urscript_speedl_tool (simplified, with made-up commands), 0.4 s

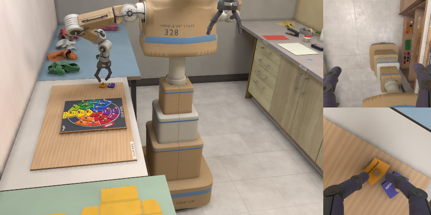R -347 839 1839, -14 97 18, 79 0 61, 28, tips 0 -23 146, 0 22 146. L 292 389 1401, 0 100 0, -98 0 -18, 126, tips 0 75 146, 0 -74 147. Base. Camera 897, 1 49 87, 100 -3 0

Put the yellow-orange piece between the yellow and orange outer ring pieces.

right: speedl(in_tool([-0.002, 0.000, 0.017, 0.00, 0.00, 0.00]), a=5)
right: rq_move(209)
right: set_thumb([0.000, 0.014, 0.000])
right: set_index([0.000, -0.010, 0.000])
left: speedl(in_tool([0.000, 0.000, 0.000, 0.00, 0.00, 0.00]), a=5)
left: rq_move(0)
left: set_thumb([0.000, 0.000, 0.000])
left: set_index([0.000, 0.000, 0.000])
set_base([0.000, 0.000, 0.000])
